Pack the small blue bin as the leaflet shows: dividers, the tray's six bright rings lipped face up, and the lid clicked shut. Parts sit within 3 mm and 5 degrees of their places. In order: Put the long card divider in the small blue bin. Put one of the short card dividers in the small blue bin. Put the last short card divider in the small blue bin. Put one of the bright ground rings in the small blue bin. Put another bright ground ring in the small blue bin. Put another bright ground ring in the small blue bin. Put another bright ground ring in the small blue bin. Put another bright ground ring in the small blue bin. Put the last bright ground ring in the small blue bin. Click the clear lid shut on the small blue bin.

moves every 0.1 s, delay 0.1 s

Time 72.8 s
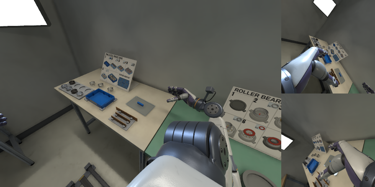C538 R539594375405520525526500597096t515488623i521606624m504606625r487607622l472604602e572626267 L393568300575520563564498424096t515512623i521394624m504394625r487393622l472396602e402616197 E444538

hold
R500497500 L500497500
R500491500e500491500 L500491500e500491500
R500482500e500482500 L500482500e500482500
R500475500e501476501 L500475500e499476500
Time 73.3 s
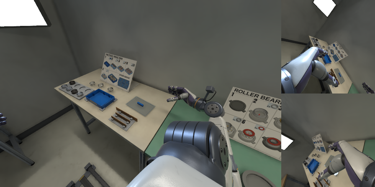C538 R539593375405520525526500597096t515488623i521606624m504606625r487607622l472604602e572627267 L393567300575520563564498424096t515512623i521394624m504394625r487393622l472396602e401617197 E444538

R500473500e502476501 L500473500e498475501
R500474500e502476501 L500474500e498475501
R500477500e500477500 L500477500e500477500
R500479500e499478500 L500479500e501478500
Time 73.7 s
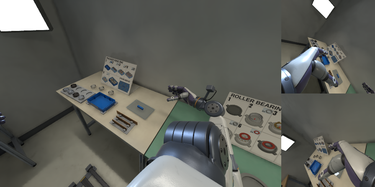C538 R539592375405520525526500597096t515488623i521606624m504606625r487607622l472604602e573626268 L393566300575520563565498424096t515512623i521394624m504394625r487393622l472396602e401616198 E444538

R500483500e497479498 L500483500e503481499
R500491500e496487498 L500491500e503488498
L500498500
hold
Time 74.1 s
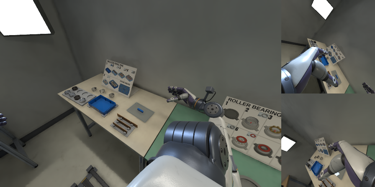C538 R539594375405520525526500597096t515488623i521606624m504606625r487607622l472604602e572626267 L393568300575520563564498424096t515512623i521394624m504394625r487393622l472396602e401616197 E444538

hold
hold
hold
B501500499
B504500494
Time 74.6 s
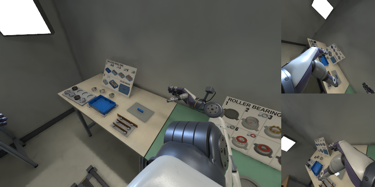C538 R539594375405520525526500597096t515488623i521606624m504606625r487607622l472604602e572626267 L393568300575520563564498424096t515512623i521394624m504394625r487393622l472396602e402616197 E444538

B508500487
B513500480
B518500473
B523501466
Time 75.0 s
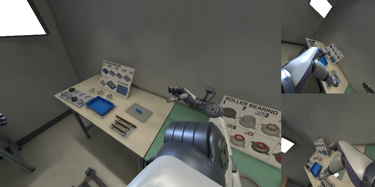C538 R539594375405520525526500597096t515488623i521606624m504606625r487607622l472604602e571626267 L393568300575520563565498424096t515512623i521394624m504394625r487393622l472396602e401616198 E444538

B528502459
B533503453
B538504447
B542506442
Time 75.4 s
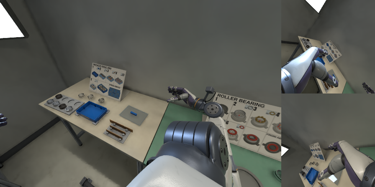C538 R539594375405520525526500597096t515488623i521606624m504606625r487607622l472604602e571626267 L393568300575520563564498424096t515512623i521394624m504394625r487393622l472396602e401616198 E444538

B547510437
B552513432
B555516429
B557520425
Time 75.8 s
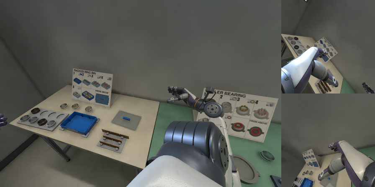C538 R539594375405520525526500597096t515488623i521606624m504606625r487607622l472604602e571626267 L393568300575520563564498424096t515512623i521394624m504394625r487393622l472396602e401616197 E444538

B560525421
B560530420
B561535417
B560539416
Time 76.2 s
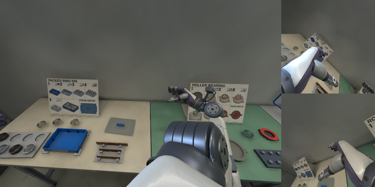C538 R539594375405520525526500597096t515488623i521606624m504606625r487607622l472604602e571626267 L393568300575520563564498423096t515512623i521394624m504394625r487393622l472396602e401616197 E444538

B557543417
B554547416
B551549416
B547551419
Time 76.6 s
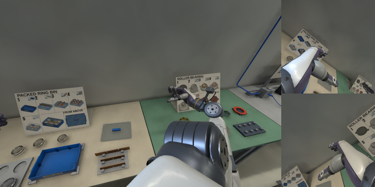C538 R539594375405520525526500597096t515488623i521606624m504606625r487607622l472604602e572626267 L393568300575520563564498423096t515512623i521394624m504394625r487393622l472396602e402616197 E444538

B541552422
B536552424
B530550427
B525548430
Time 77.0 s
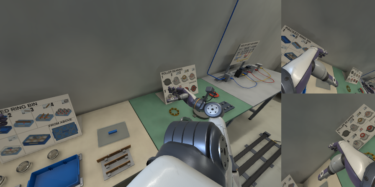C538 R539594375405520525526500597096t515488623i521606624m504606625r487607622l472604602e572626267 L393568300575520563564498423096t515512623i521394624m504394625r487393622l472396602e402616197 E444538

B521545435
B518542439
B514539444
B509534451
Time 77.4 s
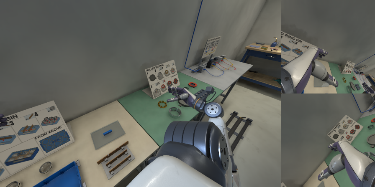C538 R539594375405520525526500597096t515488623i521606624m504606625r487607622l472604602e572626267 L393568300575520563564498423096t515512623i521394624m504394625r487393622l472396602e402616197 E444538

B507529457
B506524463
B504520469
B502516476
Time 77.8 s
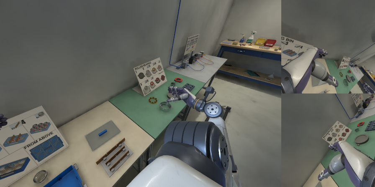C538 R539593375405520525526500597096t515488623i521606624m504606625r487607622l472604602e572626268 L393568300575520563564498423096t515512623i521394624m504394625r487393622l472396602e402616198 E444538

B501511483
B501506490
hold
hold
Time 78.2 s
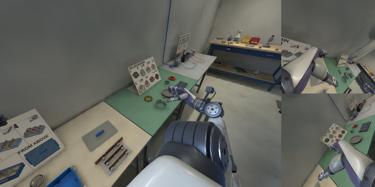C538 R539593375405520525526500597096t515488623i521606624m504606625r487607622l472604602e572626268 L393568300575520563564498424096t515512623i521394624m504394625r487393622l472396602e402616198 E444538

hold
hold
hold
hold
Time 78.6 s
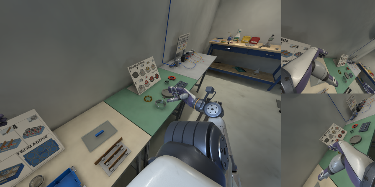C538 R539594375405520525526500597096t515488623i521606624m504606625r487607622l472604602e571626267 L393568300575520563564498424096t515512623i521394624m504394625r487393622l472396602e402616197 E444538

hold
hold
E505501
E523506
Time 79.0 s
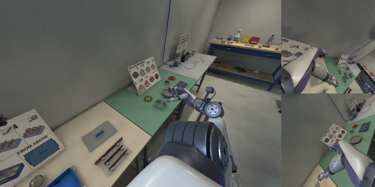C538 R539594375405520525526500597096t515488623i521606624m504606625r487607622l472604602e572626267 L393568300575520563564498424096t515512623i521394624m504394625r487393622l472396602e402616197 E444538

E552514
E586522
E615530
E636535
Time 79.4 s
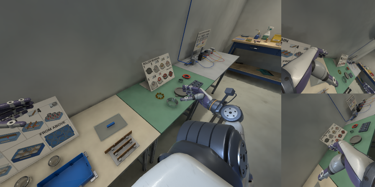C541 R564593366411520542543500590096t515488623i521606624m504606625r487607622l472604602e576625254 L407567318585520548550498413096t515512623i521394624m504394625r487393622l472396602e397615216 E455540

E644537
E639536
E623532
E595524
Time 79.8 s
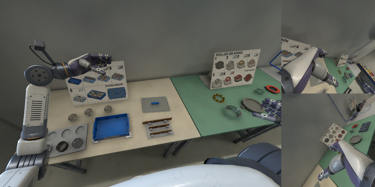C549 R626590307451520585586500550096t515488623i521606624m504606625r487607622l472604602e574623207 L470565356598520492492498400096t515512623i521394624m504394625r487393622l472396602e404613278 E489549

E560515
hold
hold
hold
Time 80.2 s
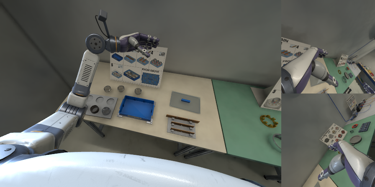C554 R643589262481520596598500520096t515488623i521606624m504606625r487607622l472604602e560622185 L511564360590520460460498408096t515512623i521394624m504394625r487393622l472396602e423612307 E508554

hold
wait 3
Li499500500m500504500
Li498500500m500524497r500516501l500505502
Li496500500m501550480r500543492l502529507
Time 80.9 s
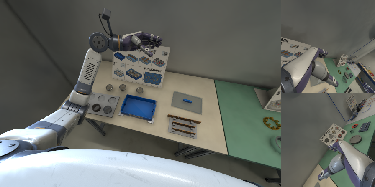C554 R643589261482520596598500518096t515488623i521606624m504606625r487607622l472604602e560622185 L513564360589520459459498409096t515512623i521394624m504397625r487394622l472396602e424611308 E509554

Li495500500m502555456r502562465l506558491
Lm502534457r503548448l507558463
Lm501512474l505533455
Lm500503492l501507467
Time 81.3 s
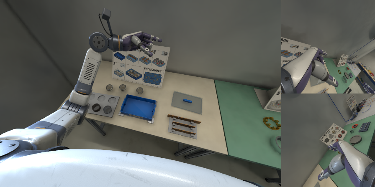C554 R643589261482520596598500518096t515488623i521606624m504606625r487607622l472604602e560622185 L513564360589520459459498409072t515512623i516396624m506455582r490460580l479460582e424611308 E509554

Lm500501495l500500489
Lr500499495l500500495
L500501500
L500503500502501501500r500500498
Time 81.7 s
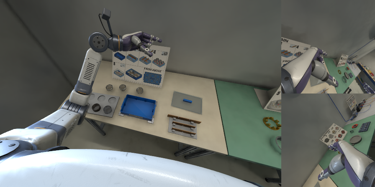C554 R643589261482520596598500518096t515488623i521606624m504606625r487607622l472604602e560622185 L513564360589520459459498409071t515512623i515396624m506456575r490460568l479462561e424611308 E509554

L499507500504502504500r500500499
L499511500506503506500
L498515500507504508500
L496519501510505509500e489493502
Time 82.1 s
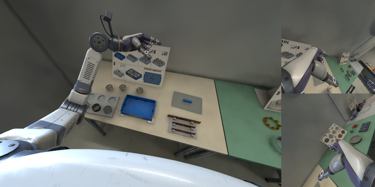C554 R643589261482520596598500518096t515488623i521606624m504606625r487607622l472604602e560622185 L512567360586527458456501410071t515512623i515396624m506456575r490460566l478461560e423611308 E509554

L494523501512506511500e486492503
L492528501514508513500e485491503
L489532502515510514500e484490503
L485534503516511515500e482488503
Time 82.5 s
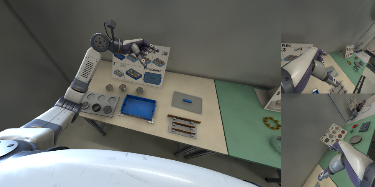C554 R643589261482520596598500518096t515488623i521606624m504606625r487607622l472604602e560622185 L509578360576548457447508416071t515512623i515396624m506456575r490460566l478461560e418608309 E509554

L480537503517513517500e481487502
L475538503518515517500e480485502
L470539504518517517500e479484501
L464540504518518517500e477483501
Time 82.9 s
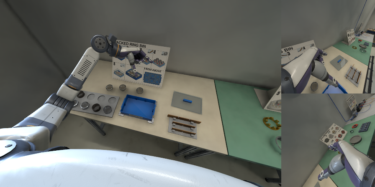C554 R643589261482520596598500518096t515488623i521606624m504606625r487607622l472604602e560622185 L500594361554573459430513430071t515512623i515396624m506456575r490460566l478461560e410603310 E509554

L459540504517520517500e477482500
L454538504516522516500e477482499
L449536505515523515500e477480498
L445534504514524514500e477480496
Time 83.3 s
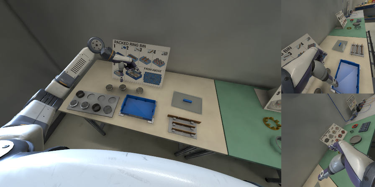C554 R643589261482520596598500518096t515488623i521606624m504606625r487607622l472604602e560621185 L481611363524591467410508456071t515512623i515396624m506456575r490460566l478461560e401596310 E509554

L441531503513525513500e477479495
L438528501511526512500e477480494
L436524500510526510500e477480492
L435521498508526508500e478480491
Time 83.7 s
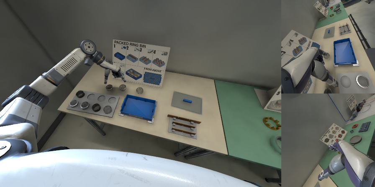C554 R643589261482520596598500518096t515488623i521606624m504606625r487607622l472604602e560621185 L456623364498598480401496490071t515512623i515396624m506456575r490460566l478461560e391588308 E509554

L435517497506524506500e480480490
L436515495505523504500e481481490
L437511493504523503500e481481488
L440509490503522501500e483483488
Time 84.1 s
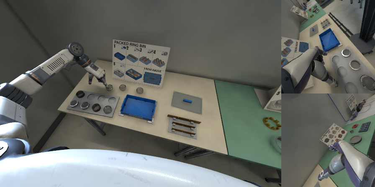C554 R643589261482520596598500518096t515488623i521606624m504606625r487607622l472604602e560621185 L429631363486599491403488523071t515512623i515396624m506456575r490460566l478461560e383580303 E509554

L443506489503520500500e484483488
L448504488502518499500e486485489
L451502488502517498500e487486489
L455501487501515497500e488486488
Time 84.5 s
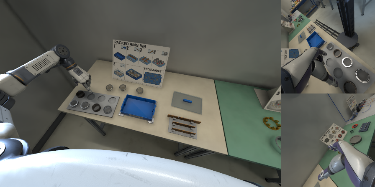C554 R643589261482520596598500518096t515488623i521606624m504606625r487607622l472604602e560622185 L407633359485599499413487548071t515512623i515396624m506456575r490460566l478461560e376573298 E509554

L460500487501514497500e490489489
L465500487501512497500e491490489
L470499488501510497500e493493492
L475498490500508497500e494492491
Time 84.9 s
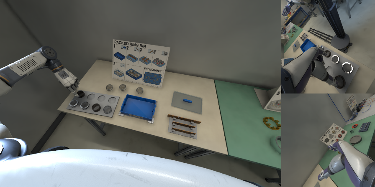C554 R643589261482520596598500518096t515488623i521606624m504606625r487607622l472604602e560622185 L391633354490599503423490563071t515512623i515396624m506456575r490460566l478461560e371568294 E509554

L480499491500506497500
L485499493501505498500
L490499495500503498500
L495500497500502499500
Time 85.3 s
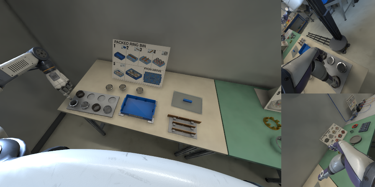C555 R643589261482520596598500518096t515488623i521606624m504606625r487607622l472604602e560621184 L384632350494600505428492569071t515512623i515396624m506456575r490460566l478461560e369566290 E509554

hold
L500500500
hold
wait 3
Ri501500500r500487501l500497502
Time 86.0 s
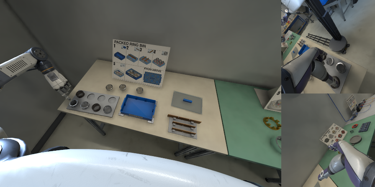C554 R643589261482520596598500518096t515488623i521606624m504606625r487607622l472604602e560621184 L383632350495600505429493570071t515512623i515396624m506456575r490460566l478461560e369565290 E509554

Ri502500500m501500500r500460494l502476507
Ri502500500m502500500r502439468l506444494
Rr503449451l507439465
Rr502475457l504462454
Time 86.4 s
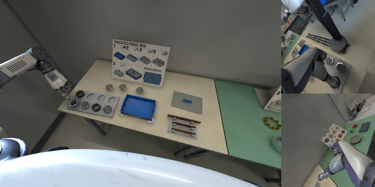C554 R643589261482520596598500518096t515488623i523605624m505606625r487564614l474576609e560621184 L383632350495600505429493570071t515512623i515396624m506456575r490460566l478461560e369565290 E509554

Rr501495478l501491465
Rl500501488
Rr500500495l501501495
R500500501r500501495
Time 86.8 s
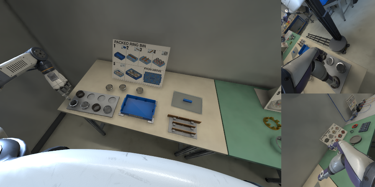C554 R643589261482520596598500518096t515488623i523606624m506606625r490540571l478539562e560621184 L383632350495600505429493570071t515512623i515396624m506456575r490460566l478461560e369565290 E509554

R499501506500499500500r500500498
R497501515500496500500r500500498l500500499
R495502525499494500500r500500499
R494503534498492499500
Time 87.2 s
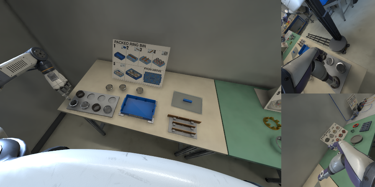C554 R642589263480520596598500521096t515488623i523606624m506606625r490540567l479539560e561622185 L383632350495600505429493570071t515512623i515396624m506456575r490460566l478461560e369566290 E509554

R490503542498490499500
R485503549498488499500
R479504556496487498500e529499511
R473504559495485496500e532497512
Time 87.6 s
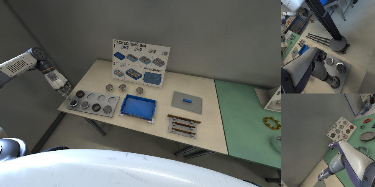C554 R638591279467522592594499534096t515488623i523606624m506606625r490540566l479539560e570623189 L383632350495600505429493570071t515512623i515396624m506456575r490460566l478461560e369566290 E509554

R466505561495484495500e535496514
R461506560494483495500e537495516
R455508558493483493500e539493518
R450510554492482491500e539490519
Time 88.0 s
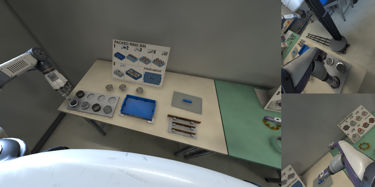C554 R624593304449531581584497554096t515488623i523606624m506606625r490540566l479539560e584622195 L383632350495600505429493570071t515512623i515396624m506456575r490460566l478461560e369566290 E509554

R446513548492482490500e539488520
R444516541492482489500e539485520
R444520532491483488500e537484520
R446524524491483488500e535481519
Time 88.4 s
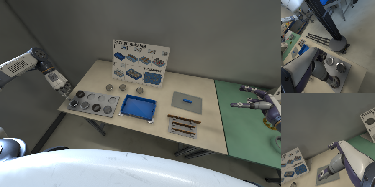C554 R602599323437547562567494574096t515488623i523606624m506606625r490540566l479539560e599617203 L383632350495600505429493570071t515512623i515396624m506456575r490460566l478461560e369566290 E509554

R451526515491484488500e533479518
R456528508491486487500e530478517
R462529502492487487500e527478515
R468530497493488488500e525477514
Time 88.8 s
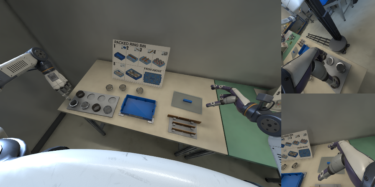C555 R582610329435564540548494587096t515488623i523606624m506606625r490540566l479539560e613609210 L383632350495600505429493570071t515512623i515396624m506456575r490460566l478461560e369566290 E509554

R474529493493489489500e522478512
R480527490493490489500e519479510
R485524489494492491500e515481509
R489521489495494492500e512484507
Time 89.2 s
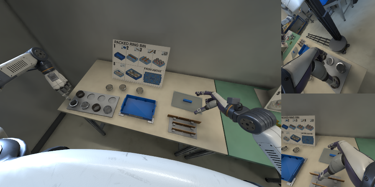C555 R571623326442578523533497594096t515488623i523606624m506606625r490540566l479539560e622600215 L383632350495600505429493570071t515512623i515396624m506456575r490460566l478461560e369566290 E509554

R493516491496495494500e510487505
R496511493497496495500e507490504
R498507495e504494502
R498504497499499499500
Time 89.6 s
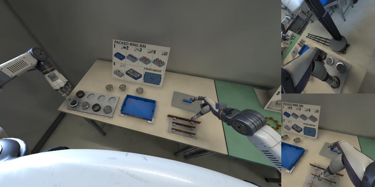C554 R568630322448584514526500597096t515488623i523606624m506606625r490540566l479539560e626595218 L383632350495600505429493570071t515512623i515396624m506456575r490460566l478461560e369566290 E509554

hold
R500500500
hold
hold
R500508500t500508501i500489501m500492500 L500509500t500492501i500508501
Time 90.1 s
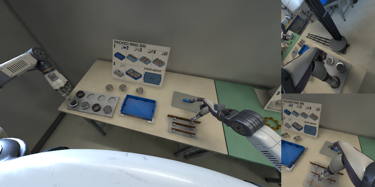C554 R567631321449585513525500597096t515488623i523606624m506606625r490540566l479539560e626594218 L383632350495600505429493570071t515512623i515396624m506456575r490460566l478461560e369566290 E509554

R500518500t500512501i500485501m500488500 L500518500t500488501i500512501
R500524500t500513501i501487500m500488500 L500525500t500485501i500511500
R500526501t500512500i501489500m500488500 L499526501t500489500
R500526501t500513500i500488500m500488500 L500526500t500494500
